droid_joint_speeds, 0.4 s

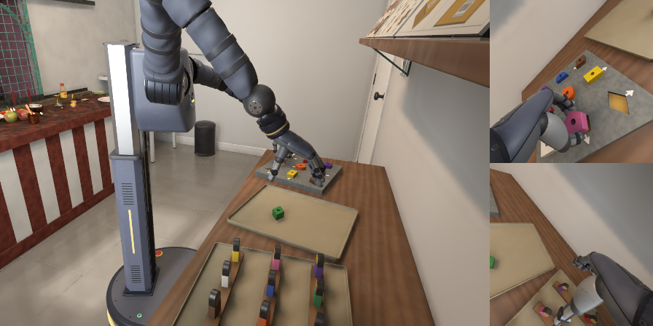R joints -5 140 -34 122 -26 3 156, 421 -451 263, 0 0 -100, 100 0 0, 96, tips 15 -12 123, 21 106 124, 4 106 125, -13 107 122, -28 104 102. L joints 61 59 -86 105 57 -38 21, 523 220 63, 0 0 -100, -82 57 0, 37, tips 15 -19 124, 24 -72 125, 6 -71 125, -10 -42 56, -22 -42 51. Torso joints 702. Base. Camera 237 -1157 597, 7 92 -39, 100 -6 5

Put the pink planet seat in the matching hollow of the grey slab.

[0.00, 0.00, 0.00, 0.00, 0.00, 0.00, 0.00, 0.00, 0.000, 0.000, 0.000, 0.000, 0.000, 0.000, 0.000, 0.000, 0.000, 0.000, 0.000, 0.000, 0.000, 0.000, 0.000, -0.02, -0.01, -0.01, -0.03, -0.01, 0.03, -0.01, 0.77, 0.000, 0.000, 0.000, 0.000, 0.000, 0.000, 0.000, 0.000, 0.000, 0.000, 0.000, 0.000, 0.000, 0.000, 0.000, 0.000, 0.000, 0.000, 0.000]
